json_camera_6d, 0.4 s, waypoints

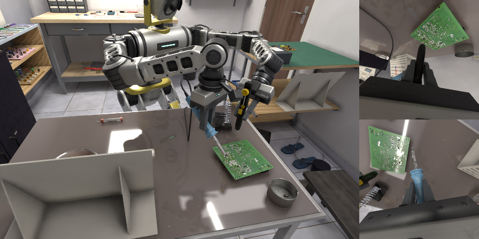R 79 13 599, -3 82 57, -67 40 -62, 19. L 207 -16 680, -52 85 -8, 74 40 -54, 21. Base. Camera 1242, 3 -82 -57
{"right": {"position": [0.079, 0.013, 0.599], "rotation": [0.740, 0.400, -0.540, -0.672, 0.403, -0.622], "gripper": 0.019}, "left": {"position": [0.207, -0.016, 0.680], "rotation": [0.422, 0.341, 0.840, 0.743, 0.400, -0.536], "gripper": 0.021}, "base": [0.000, 0.000, 0.000]}

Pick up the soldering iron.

{"right": {"position": [0.076, 0.014, 0.598], "rotation": [0.740, 0.400, -0.540, -0.671, 0.404, -0.621], "gripper": 0.000}, "left": {"position": [0.206, -0.015, 0.679], "rotation": [0.423, 0.340, 0.840, 0.743, 0.400, -0.537], "gripper": 0.000}, "base": [0.000, 0.000, 0.032]}
